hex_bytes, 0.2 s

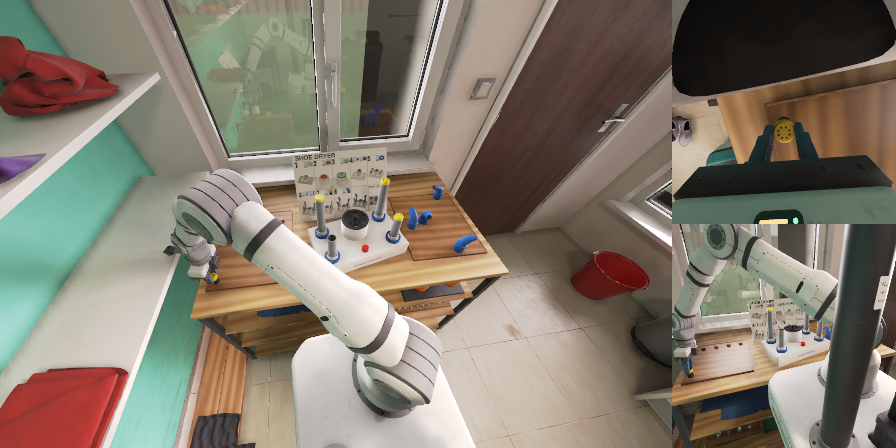R -445 727 388, -13 99 0, -3 0 100, 29. Base. Head -12 49. Camera 790, 0 75 66, 100 0 0

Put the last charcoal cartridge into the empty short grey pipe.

73581F701800800800D50800800800800800
